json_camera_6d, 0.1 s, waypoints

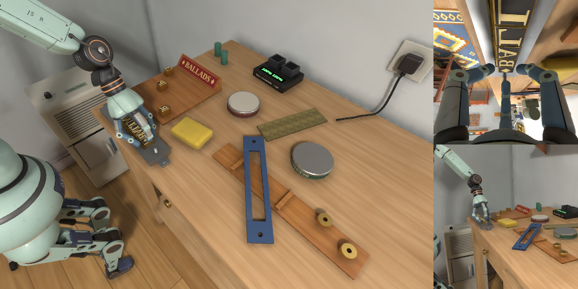R -206 -20 712, 38 80 47, 90 -43 -1, 35, tips 0 -30 146, 24 16 147, -15 9 142. Base. Camera 1577, 0 -63 -78
{"arm": {"position": [-0.206, -0.020, 0.712], "rotation": [-0.191, -0.425, 0.885, 0.904, -0.427, -0.010], "gripper": 0.035, "thumb": [0.000, -0.030, 0.146], "index": [0.024, 0.016, 0.147], "middle": [-0.015, 0.009, 0.142]}, "base": [0.000, 0.000, 0.000]}

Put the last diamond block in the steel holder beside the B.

{"arm": {"position": [-0.206, -0.036, 0.692], "rotation": [-0.187, -0.421, 0.887, 0.908, -0.419, -0.007], "gripper": 0.037, "thumb": [0.000, -0.028, 0.146], "index": [0.024, 0.015, 0.147], "middle": [-0.021, 0.012, 0.145]}, "base": [0.000, 0.000, 0.000]}
